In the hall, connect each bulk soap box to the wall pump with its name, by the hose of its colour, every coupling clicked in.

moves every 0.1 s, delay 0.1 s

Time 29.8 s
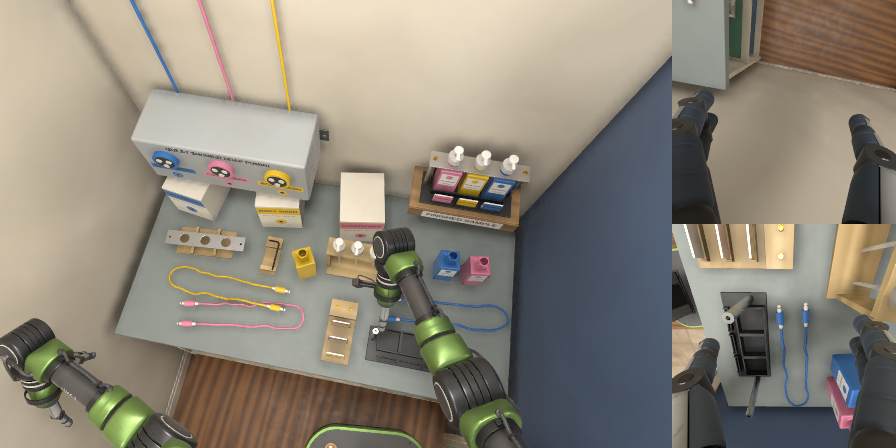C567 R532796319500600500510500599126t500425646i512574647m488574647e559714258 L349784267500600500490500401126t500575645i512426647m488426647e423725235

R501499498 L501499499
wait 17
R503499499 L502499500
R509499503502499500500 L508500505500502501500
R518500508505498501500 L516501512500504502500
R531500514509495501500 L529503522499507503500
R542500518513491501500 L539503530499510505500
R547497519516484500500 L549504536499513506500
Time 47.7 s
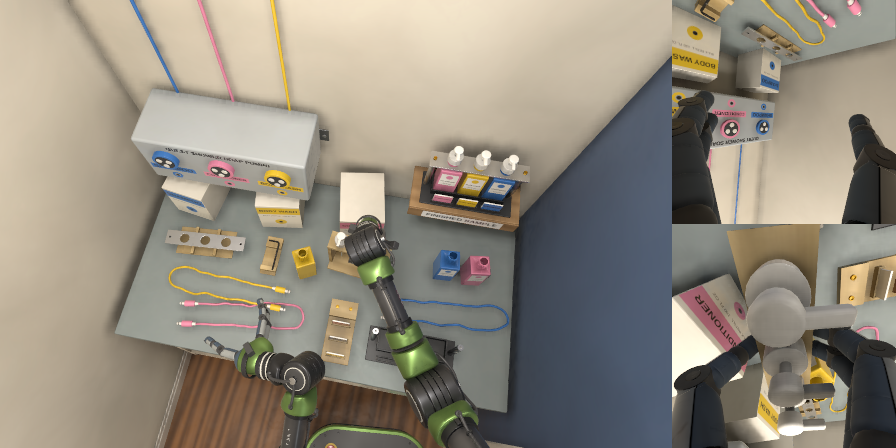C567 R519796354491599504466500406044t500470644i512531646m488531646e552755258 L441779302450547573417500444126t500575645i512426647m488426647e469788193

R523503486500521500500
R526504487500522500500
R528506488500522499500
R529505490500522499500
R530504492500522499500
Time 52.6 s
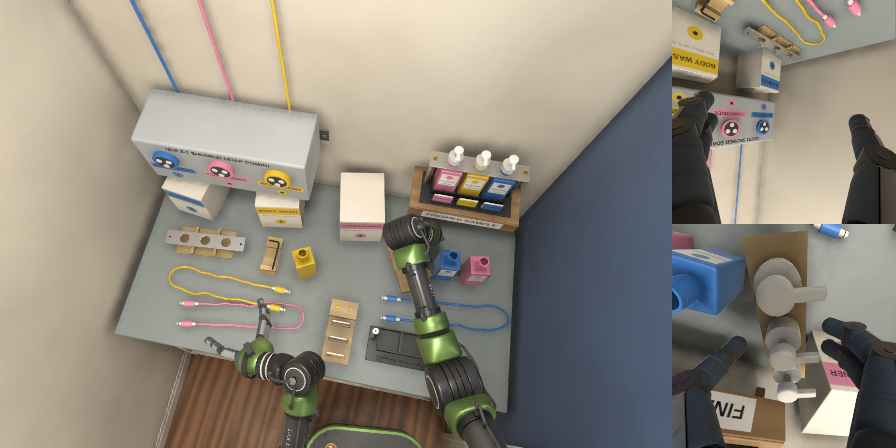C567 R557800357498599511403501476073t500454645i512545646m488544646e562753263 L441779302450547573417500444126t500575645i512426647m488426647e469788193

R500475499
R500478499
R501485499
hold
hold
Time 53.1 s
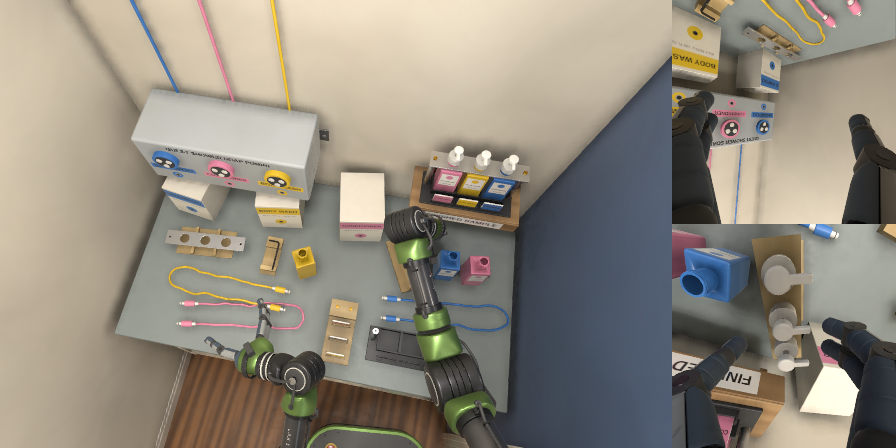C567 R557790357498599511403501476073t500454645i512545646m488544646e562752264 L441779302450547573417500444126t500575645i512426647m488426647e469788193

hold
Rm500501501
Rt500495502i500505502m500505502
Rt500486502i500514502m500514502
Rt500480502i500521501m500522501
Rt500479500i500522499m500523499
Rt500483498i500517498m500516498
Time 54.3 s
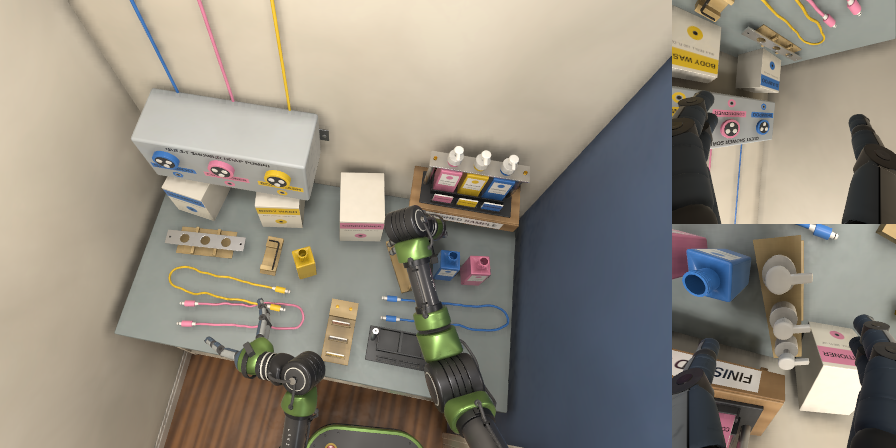C567 R557789357498599511403501476126t500426646i512573647m488572647e562752264 L442779302451547573417500444126t500574646i512427647m488427647e469788193

R531485494501498501500t500512500i500488500 L518504506490511500500t500488500i500512500m500512500
R542479492502497501500t500511500i500489500m500489500 L524506509486516499500t500489500i500511500m500511500
R551476491502496502500t500511500i500489500m500489500 L530508511483520499500t500489500i500511500m500511500
R555474489503496502500t500511500i500489500m500489500 L533508513481523499500t500489500i500511500m500511500
R556473488503495502500t500511500i500489500m500489500 L535509513480524499500t500489500i500511500m500511500
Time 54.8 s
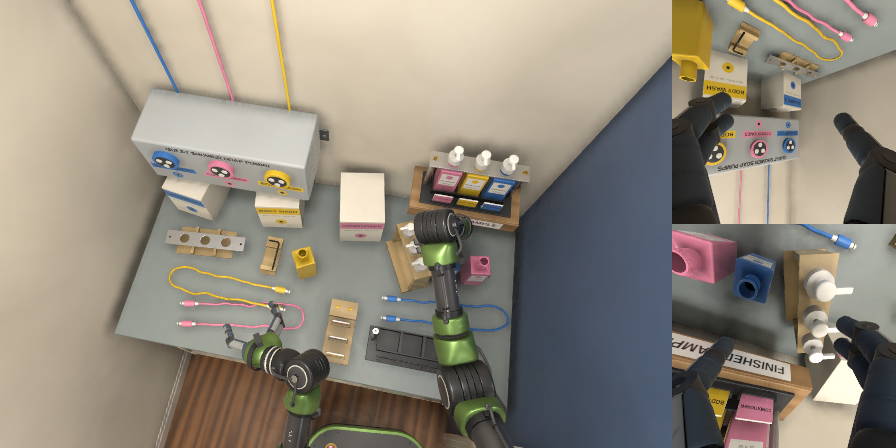C567 R575781354495599514404499471092t500444646i512554647m488554647e571757261 L452783306469563571406491467093t500556646i512446647m488446647e469788197

R556473487504495501500t500511499i500489498m500489498 L535509513480525499500t500489500i500511499m500511499
R556473487504495501500t500511495i500489494m500489494 L535510513480525499500t500489495i500511494m500511494
R555473487504496501500t500512490i500488489m500488489 L534510513481525499500t500489491i500512490m500512490
R553474486504496501500t500513485i500487486m500487486 L534510513481525499500t500487484i500513485m500513485
R549476486504496500500t500511488i500489489m500489489 L534509512481525499500t500489488i500511489m500511489
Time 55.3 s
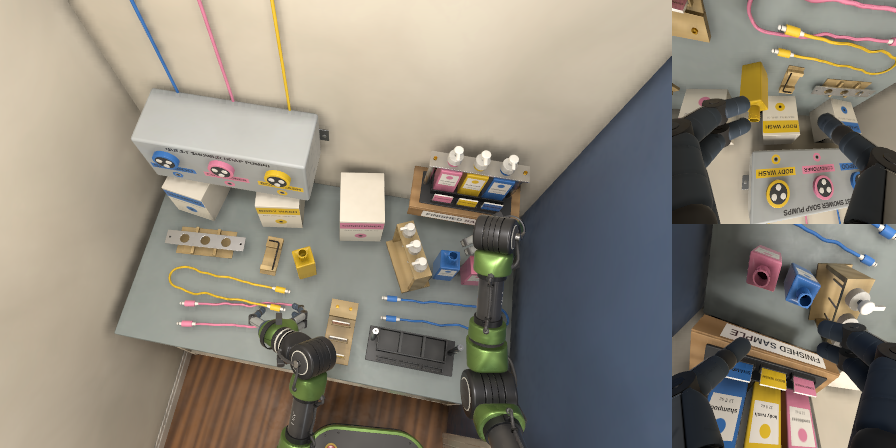C567 R599769348492598519407499464055t500463637i512535637m488535637e584761258 L468788312494583555401487507056t500538637i512465637m488465637e472788207

R540481488503497500500t500511493i500490494m500490494 L533509512481525499500t500489492i500510493m500510493
R529485491502498500500t500510498i500491498m500491498 L533509511482525499500t500490497i500509498m500509498
R516491495501499500500t500508496i500494498m500494498 L531509511483525499500t500492496i500506498m500506498
Rt500503500i500497500m500497500 L528508510484523500500t500497500i500503500m500503500
Rt500507497i500495498m500495498 L522506508487518500500t500494498i500504499m500504499
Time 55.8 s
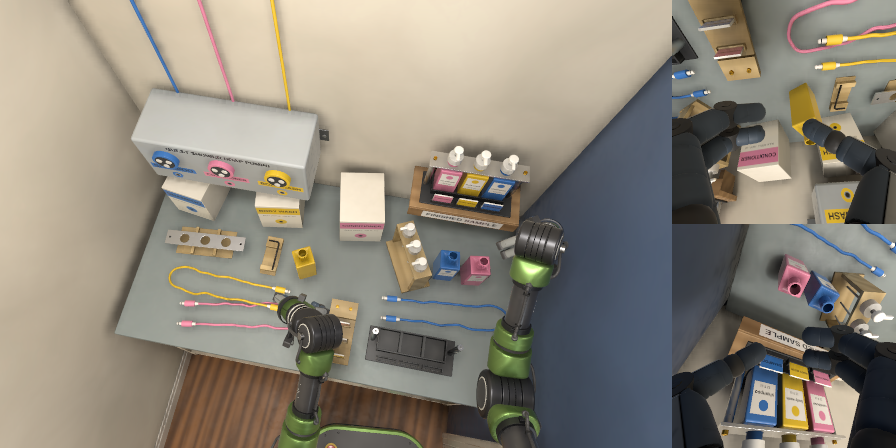C567 R611764345491597522408500461030t500476628i512523630m488523630e590761257 L482792316509594532410494543031t500524628i512476630m488476630e475787218

Rt500514493i500489496m500489496 L516504505491513499500t500486493i500511496m500511496
Rt500502500i500498500m500498500 L509502502496507499500t500497499i500503499m500503499
Rt500495503i500503502m500503502 Lt500504503i500498502m500498502
L500499499500501500500i500495503m500495503
hold
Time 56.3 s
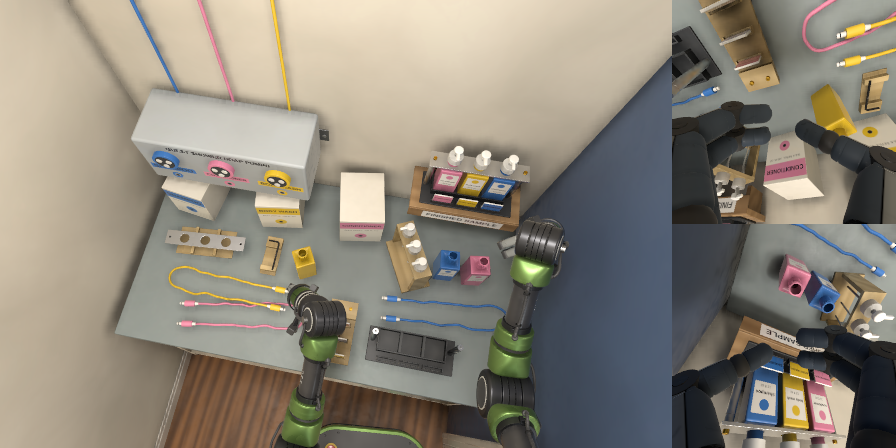C567 R611764345491597522408500461025t500479629i512521630m488521630e590761257 L488794318513597520417500556025t500521629i512479630m488479630e477786225

hold
hold
L500500499
R499499499
L499500499
L499500499
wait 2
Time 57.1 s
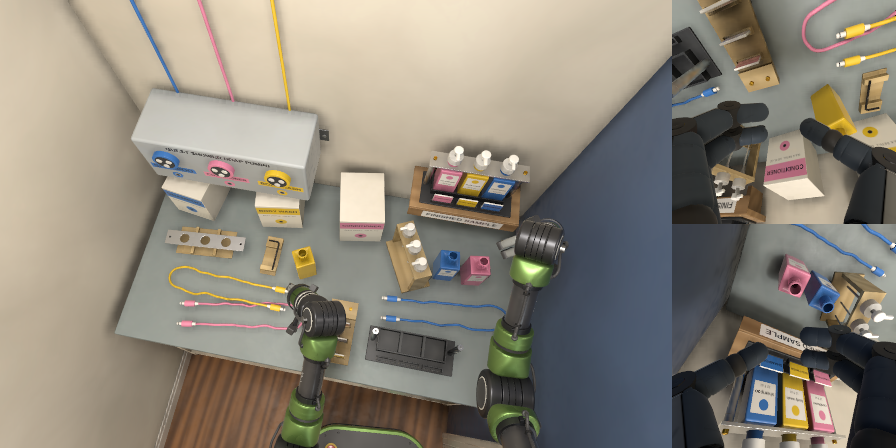C567 R611764345491597522408500461028t500477629i512522631m488522631e590761257 L487794318513597520417500556027t500523629i512478631m488478631e476786225

hold
B500502500
B501509499
B502519497
R496499499 B503529495
B504539494
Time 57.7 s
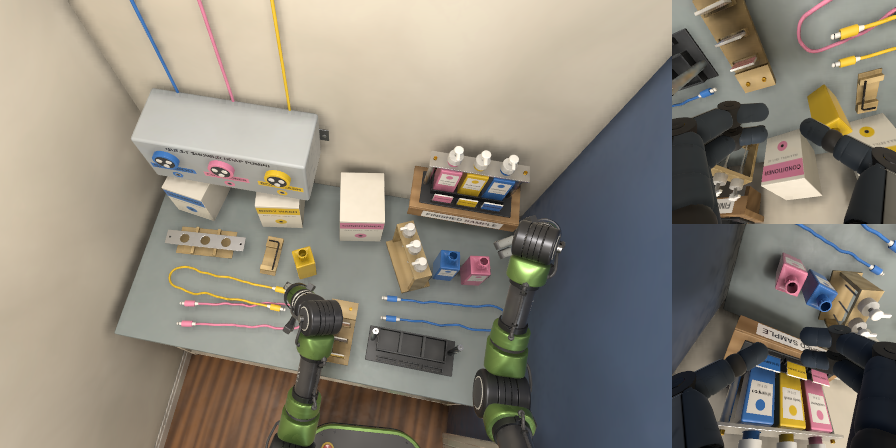C567 R608764345491597522408500462028t500477629i512522631m488522631e587761258 L484794319513597520418499557027t500523629i512478631m488478631e473786226

B506547493
B507555492
B507560491
B507565490
B508567490
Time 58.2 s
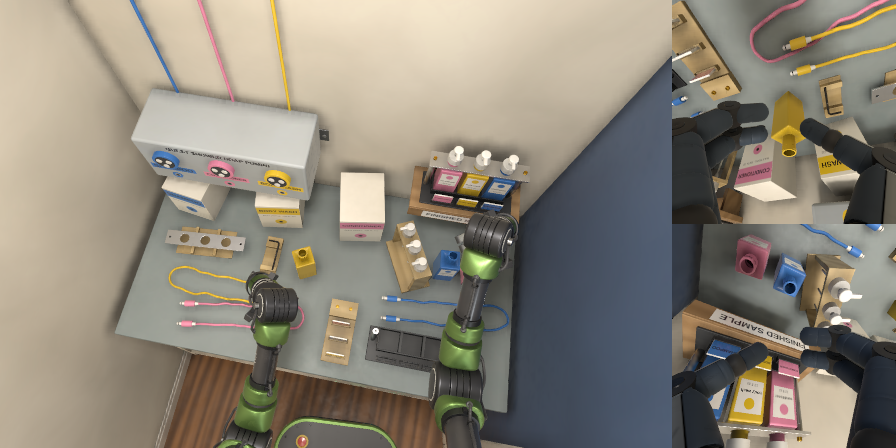C567 R585764349492597522406500465028t500477629i512522631m488522631e564761262 L461794326514597520419500559027t500523629i512478631m488478631e449786233

B508569489
B508569489
B507568490
B507565491
B507561491
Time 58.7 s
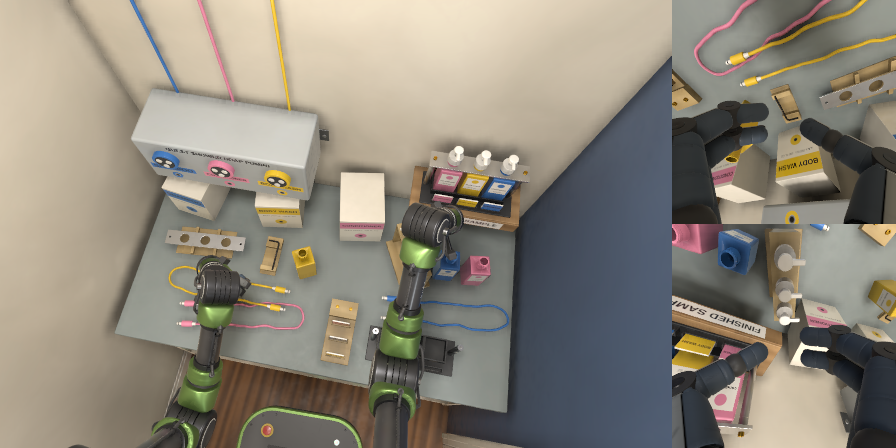C567 R556764355493597523405500468028t500477629i512522631m488522631e532761268 L431794337515597519422500562027t500523629i512478631m488478631e417786244

B507555491
B505548492
B504540494
B503531495
B503521497
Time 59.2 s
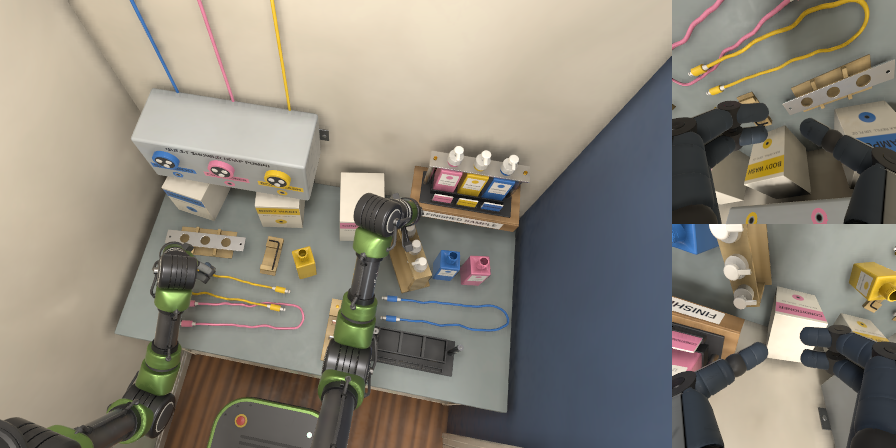C567 R535764360494597523404501471028t500477629i512522631m488522631e507761274 L409794345516597519423500564027t500523629i512478631m488478631e391786253

B501510498
hold
hold
R502499498
hold
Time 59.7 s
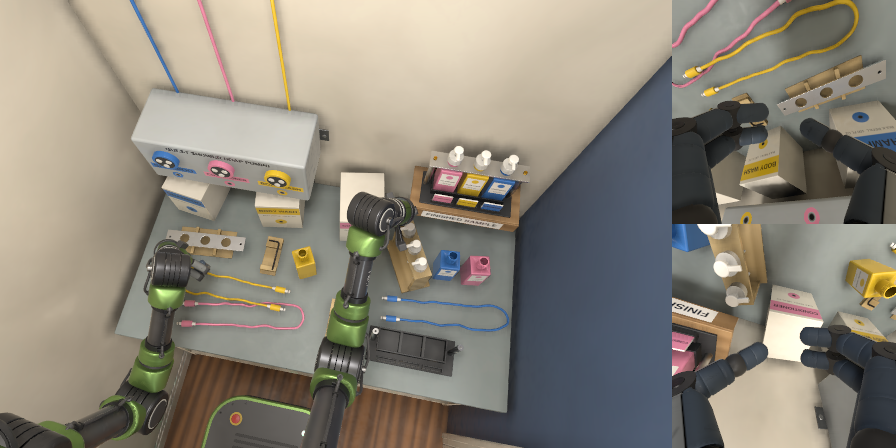C567 R533764360493597523404500471028t500477629i512522631m488522631e503761275 L407794346515597519424500565027t500523629i512478631m488478631e386786255

hold
hold
hold
hold
hold
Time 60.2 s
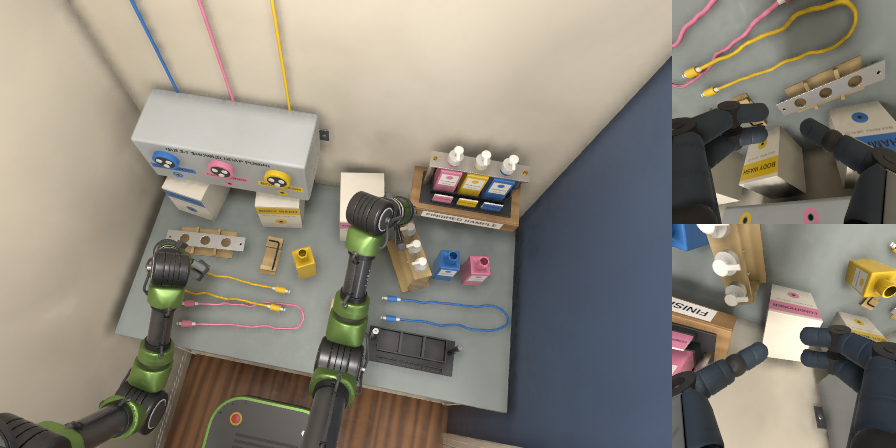C567 R532764360494597523404500471028t500477629i512522631m488522631e502761275 L407794346515597519424500565027t500523629i512478631m488478631e386786255

R500500499 L500500499
R499505499e500505501 L499505499e500506501
R499513499e500513501 L499514499e500514501
R499521499e500521501 L499522499e500522501
R500523499e500524501 L500523499e501525502
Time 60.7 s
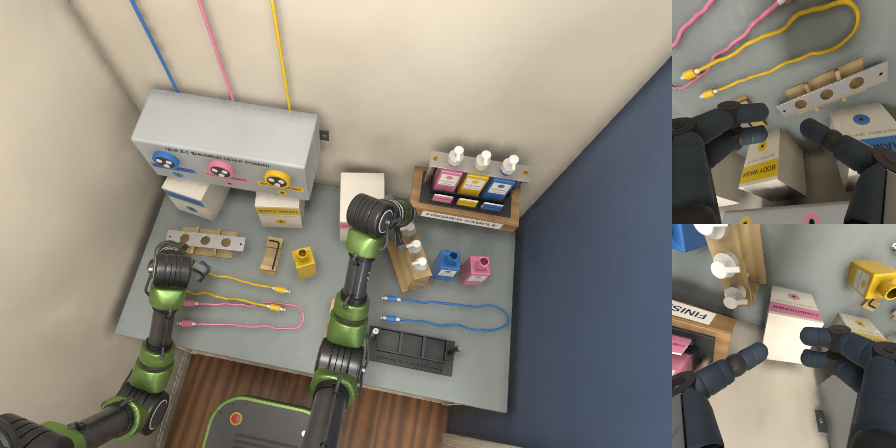C567 R532767360493597523404500471028t500477629i512522631m488522631e502763275 L407797346515597519424500565027t500523629i512478631m488478631e386787255

R500520499e500520501 L500519499e501521502
Re500512501 L500511499e501513502
hold
hold
hold
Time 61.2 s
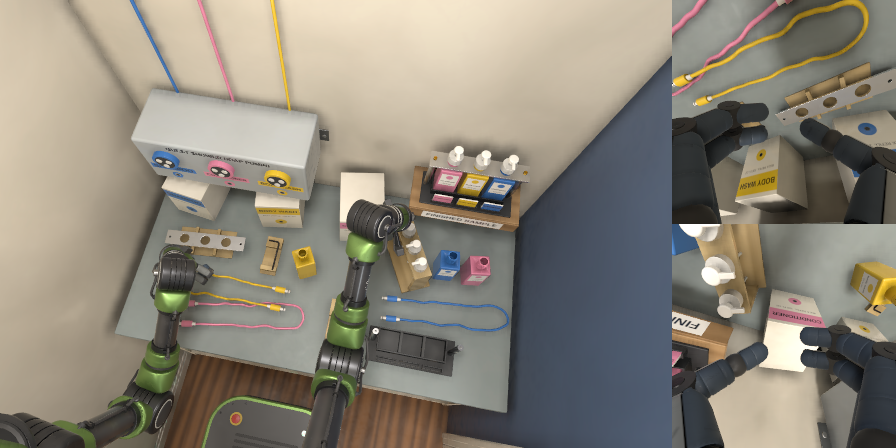C567 R533773360493597523404500471028t500477629i512522631m488522631e502771275 L407803346515597519424500565027t500523629i512478631m488478631e386795255

hold
hold
L506502499500503500500
L513505498500507500500
L524509496499514499500
L534513495499519499500
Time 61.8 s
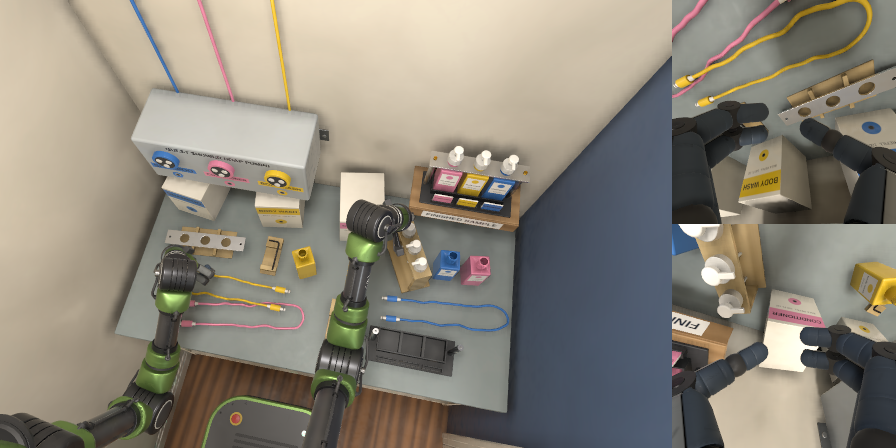C567 R532773360493597523404500471028t500477629i512522631m488522631e502771275 L409804346516597518426500567027t500523629i512478631m488478631e387795255

L544517494498525499500
L551521493499529499500
L555522492499531498500
L556523491499532498500
L556522491499531498500
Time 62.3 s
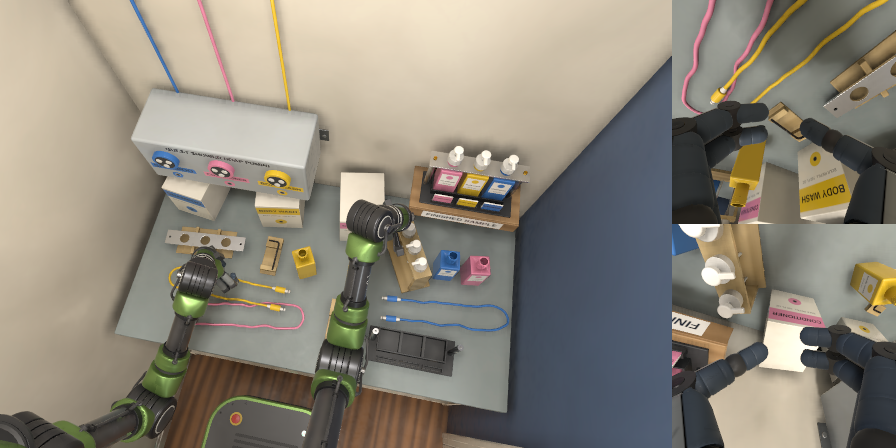C567 R533773360493597523404500471028t500477629i512522631m488522631e502771275 L428812343522597509455502590027t500523629i512478631m488478631e388795253

L555523491499531497500
L552522491500531497500
L546523491500531497500
L533522493501527498500
L521522496501522499500
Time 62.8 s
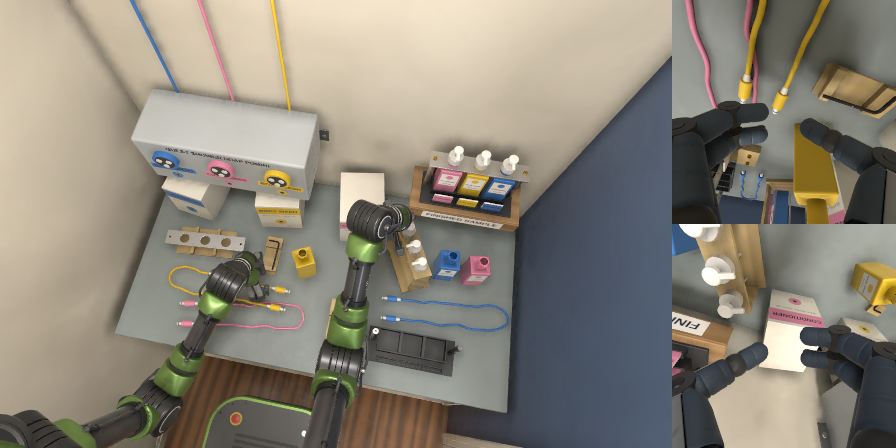C567 R533773360493597523404500471028t500477629i512522631m488522631e502771275 L453823339525597494506504600027t500523629i512478631m488478631e393794255

L509522498501513499500
L503521499
L499515499
hold
L499501499500500500500
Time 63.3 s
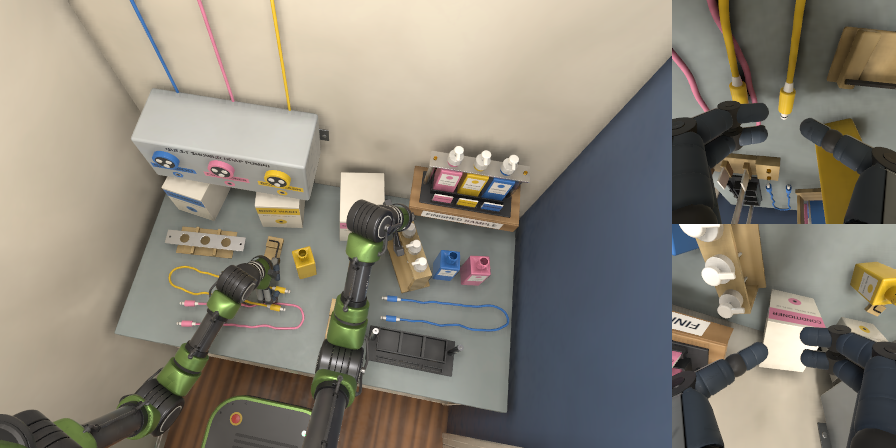C567 R533773360493597523404500471028t500477629i512522631m488522631e502771275 L457832338525596491522504598027t500523629i512478631m488478631e392794255

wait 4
L499499500
L499498500
hold
hold
hold
L499507499500501499500
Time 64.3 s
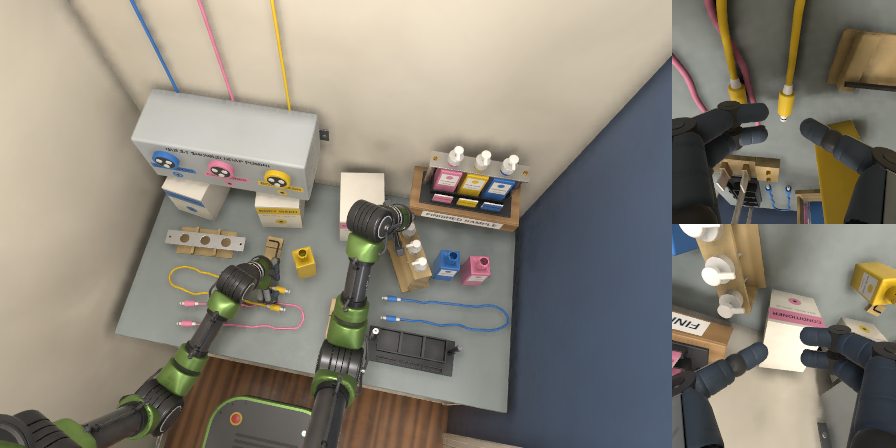C567 R533773360493597523404500471028t500477629i512522631m488522631e502771275 L457832338525596491522504598027t500523629i512478631m488478631e392794255

L500516499500501498500
L500522499500501498500
L500523499500501498500
L500520499
L500518499
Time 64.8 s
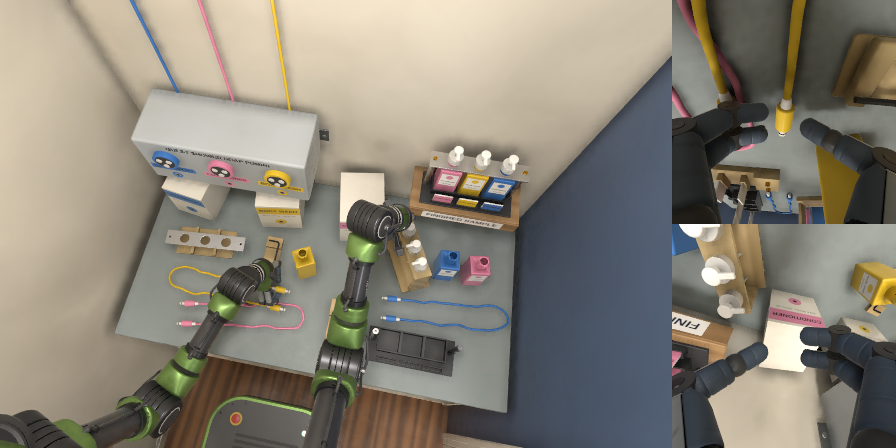C567 R533773360493597523404500471028t500477629i512522631m488522631e502771275 L457840338527596490523503597027t500523629i512478631m488478631e391795254

L500511499
hold
L499502499
hold
hold
L499503499t500495500i500504501m500505500
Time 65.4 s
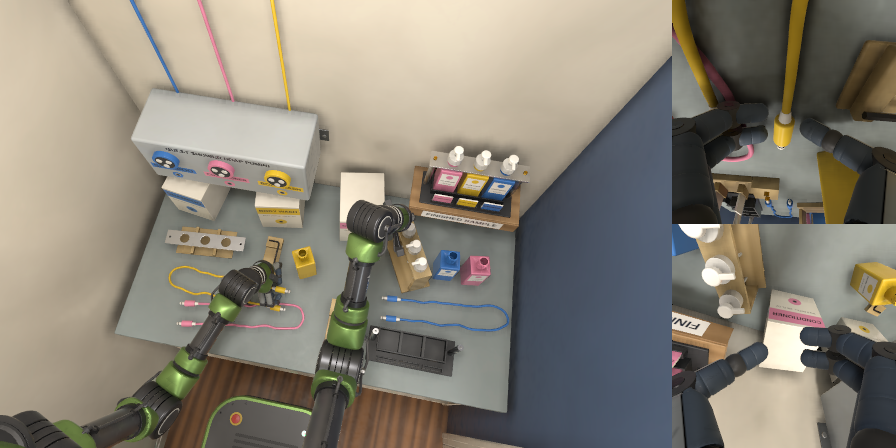C567 R533773360493597523404500471028t500477629i512522631m488522631e502771275 L457843338527596491523503597027t500523629i512478630m488478631e391795254

L499504499
L499505499i500504501m500505500
L499506499t500496501i500504501m500505500
Lt500496501i500504501m500505500
L499506499t500496501i500504501m500505500
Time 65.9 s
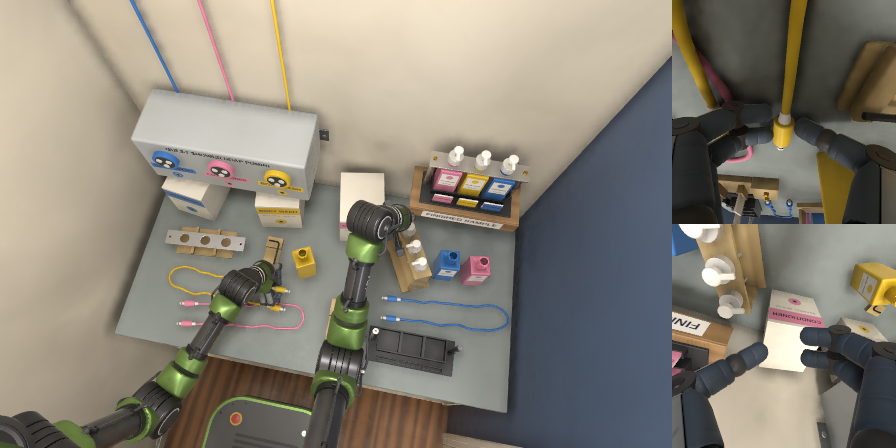C567 R533773360493597523404500471028t500477629i512522631m488522631e502771275 L458843338527596491523503597016t500517629i512482629m488484631e391795254

Lt500501500i500504501m500500499
Li500504501
hold
Lt500501501i500503502
Lt500501501i500503502
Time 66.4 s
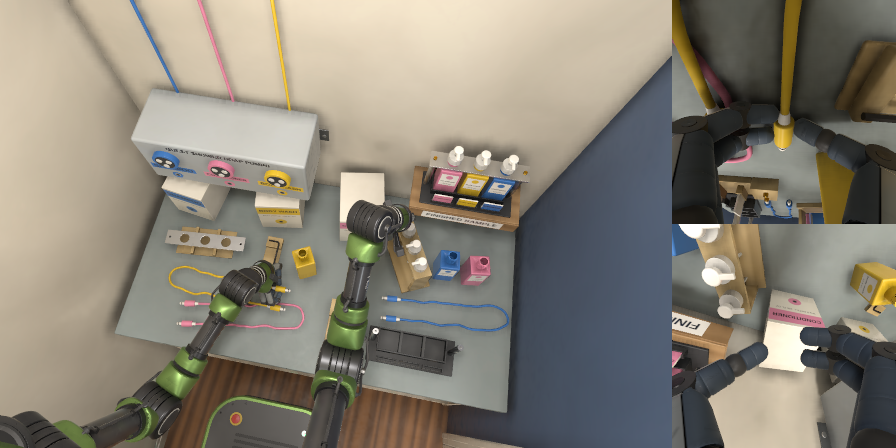C567 R533773360493597523404500471028t500477629i512522631m488522631e502771275 L458843338527596491523502597014t500517628i512487629m488485630e391795254

L499505498t500492496i500505499m500507497
L499501498t500482488i500512494m500515492
L499495498t500476481i500517490m500520488
L499488499i500517490
L499482499t500480485i500517490m500519489
